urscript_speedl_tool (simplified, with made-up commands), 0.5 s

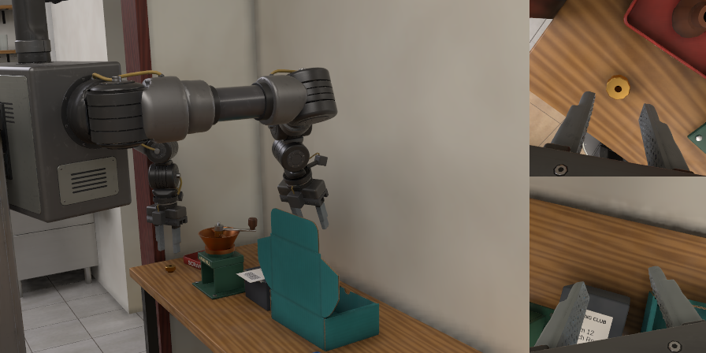R 99 466 1684, 24 91 35, 82 0 -57, 60. L -298 590 1920, 0 100 0, 85 0 -52, 45. Base. Camera 664, -1 20 98, 100 4 0

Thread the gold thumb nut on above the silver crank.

right: speedl(in_tool([0.000, 0.000, 0.000, 0.00, 0.00, 0.00]), a=5)
right: rq_move(115)
left: speedl(in_tool([0.000, 0.000, 0.051, 0.00, 0.00, 0.00]), a=5)
left: rq_move(151)
set_base([0.000, 0.000, 0.000])
